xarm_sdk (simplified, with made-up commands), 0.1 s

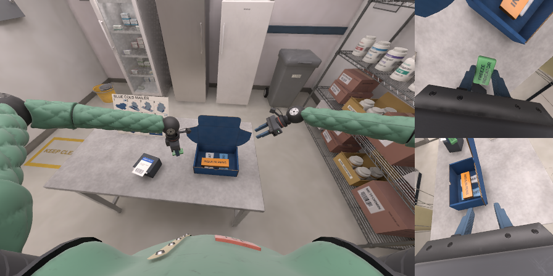R 690 -296 222, 5 71 -70, 100 -9 -3, 45. L 615 175 148, 0 0 -100, -97 -25 0, 37. Base. Head 0 49. Camera 142 -2 813, 65 0 -76, 0 -100 0
right.set_servo_cartesian([690.0, -295.5, 222.1, -177.9, -45.2, 83.2])
right.set_gripper_position(347)
left.set_servo_cartesian([615.0, 175.1, 148.0, -180.0, 0.3, -75.3])
left.set_gripper_position(283)
base.move(0.0, 0.0, 0.0)
head.move(-0.1, 48.6)

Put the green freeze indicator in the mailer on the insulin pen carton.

right.set_servo_cartesian([690.0, -295.9, 222.1, -177.9, -45.2, 83.2])
left.set_servo_cartesian([613.3, 111.0, 148.6, -180.0, 0.0, -75.4])
left.set_gripper_position(271)
head.move(0.1, 48.6)
